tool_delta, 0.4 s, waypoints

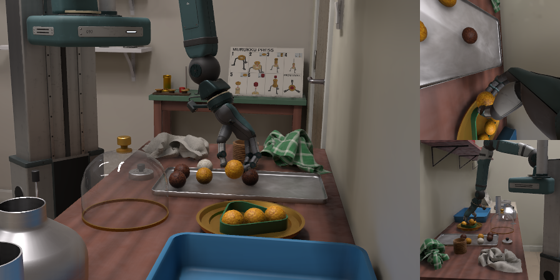R 61 315 1156, -13 83 -54, 93 29 22, 35, tips 15 22 124, 21 72 125, 4 72 125. Camera 419, 0 22 98, 100 -1 0

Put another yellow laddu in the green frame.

R416479560508502509485t500508499i500495499m500497499
